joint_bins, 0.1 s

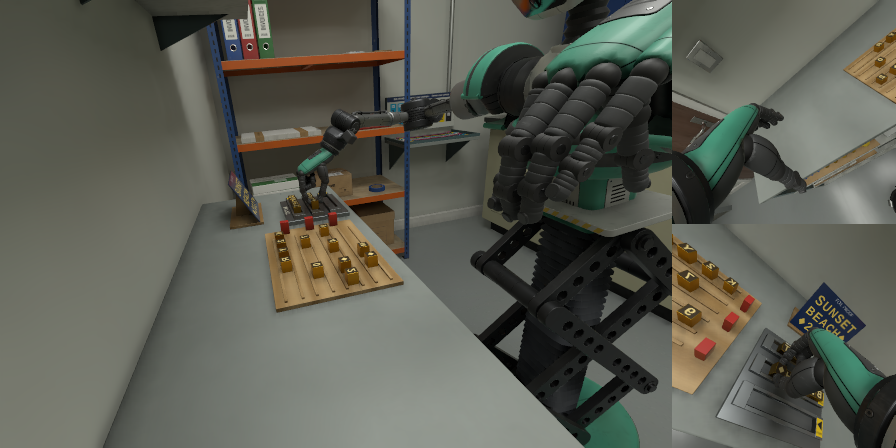R joints 56 70 -51 113 54 -63 39, 537 -294 49, 2 0 -100, 100 5 2, 6, tips 15 32 124, 16 61 125, 7 45 63, -10 42 56, -22 42 51. L joints 79 102 -46 129 91 -75 31, 402 360 234, 0 0 -100, -100 0 0, 96, tips 15 12 123, 21 -106 124, 4 -106 125, -12 -107 122, -28 -104 102. Torso joints 236. Camera 623 563 317, -15 -91 -37, -98 19 -8

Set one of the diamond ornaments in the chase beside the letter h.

127 128 128 128 128 129 128 0 128 128 128 128 128 128 128 128 128 128 128 128 128 128 128 128 128 128 128 128 128 128 255 128 128 128 128 128 128 128 128 128 128 128 128 128 128 128 128
